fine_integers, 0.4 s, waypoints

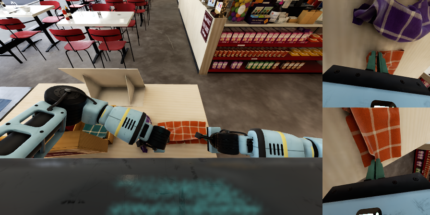R 375 -242 26, 50 0 -87, 87 -2 50, 2. L 361 7 26, 35 -1 -94, 94 -1 35, 7. Base. Head 0 52. Camera 107 0 623, 62 0 -78, 0 -100 0
37520,-24242,2590,19485,19116,5163,196,36057,662,2578,20328,20144,3640,670,0,0,0,-24,8993

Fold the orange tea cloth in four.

37149,-24226,2718,19476,19199,5159,1596,36147,633,2620,20280,20091,3714,1770,3,82,1,-44,8994
